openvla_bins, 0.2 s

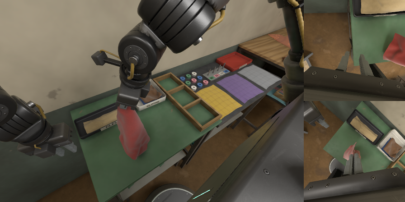R -84 9 412, -34 51 79, 9 -82 56, 2. L -279 163 449, 7 61 79, 95 -28 13, 30. Base. Camera 615, 5 -67 -74

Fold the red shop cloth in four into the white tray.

128 128 128 129 128 128 5 128 128 128 128 128 128 69 128 128 128
